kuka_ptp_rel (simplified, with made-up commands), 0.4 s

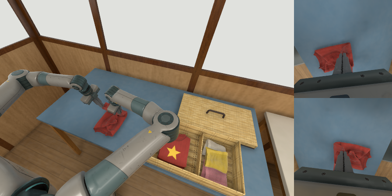R joints 95 33 -99 110 -101 71 -9, 627 -90 916, 24 16 -96, -97 5 -24, 3. L joints 87 30 -88 108 75 -79 -13, 629 60 917, 24 -16 -96, 97 -2 24, 3. Torso joints 669. Base. Camera 167 -480 1658, 64 26 -72, 38 -93 1

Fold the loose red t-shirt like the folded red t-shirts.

R: PTP_REL {A1 -0.07, A2 -0.05, A3 -0.02, A4 -0.25, A5 0.07, A6 -0.06, A7 -0.20}
R: GRIP(5.5)
L: PTP_REL {A1 -0.06, A2 -0.06, A3 -0.02, A4 -0.25, A5 0.04, A6 0.06, A7 -0.19}
L: GRIP(5.2)
SET_base({forward -0.8, left 0.1, turn_left 0.00})
